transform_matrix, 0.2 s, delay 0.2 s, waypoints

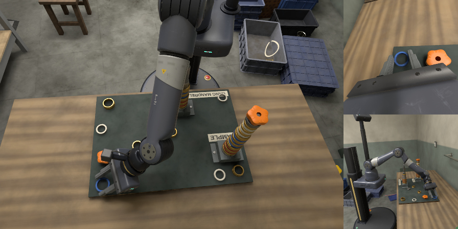R 743 -163 28, 40 -66 -64, -85 -53 0, 41. Base. Camera 820 31 674, -47 -5 -88, -18 98 4
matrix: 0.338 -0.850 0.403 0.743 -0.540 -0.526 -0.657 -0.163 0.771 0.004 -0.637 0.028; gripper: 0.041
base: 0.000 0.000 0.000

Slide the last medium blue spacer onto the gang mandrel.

matrix: 0.342 -0.846 0.410 0.739 -0.537 -0.534 -0.653 -0.164 0.771 0.003 -0.637 0.038; gripper: 0.030
base: 0.001 -0.001 0.000
